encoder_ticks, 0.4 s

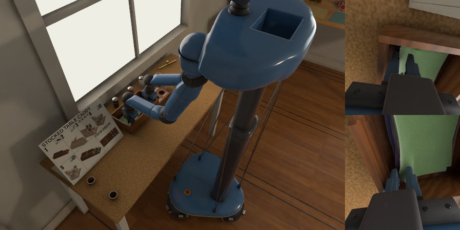R joints -22 23 57 -1 -77 -68, 537 -35 813, 5 0 -100, 100 0 5, 17. L joints -6 16 67 0 -80 96, 537 169 815, 5 0 -100, 100 0 5, 17. Torso joints 786. Base. Camera -267 911 2050, 37 -57 -74, -83 -55 1
1796,2309,2692,2034,1171,1280,17,1980,2233,2811,2043,1134,3142,17,786,0,0,2048

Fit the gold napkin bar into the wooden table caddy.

1801,2311,2754,2046,1081,1268,17,1981,2244,2853,2048,1047,3140,17,786,0,0,2048
